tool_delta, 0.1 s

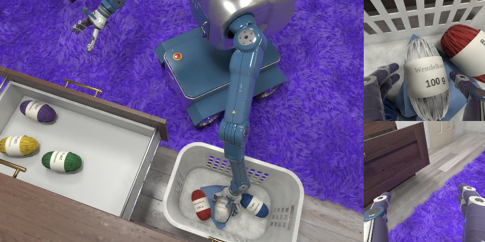R -443 1032 787, -68 48 -55, -55 16 82, 126, tips 0 -75 146, 12 74 147, -12 74 147. L 217 1453 97, -21 89 -41, -86 3 51, 98, tips 0 58 145, 12 -57 146, -12 -57 147. Camera 1512, 0 93 36, 100 0 0

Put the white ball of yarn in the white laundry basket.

L517512474489499512499t500500500i500500500m500500500
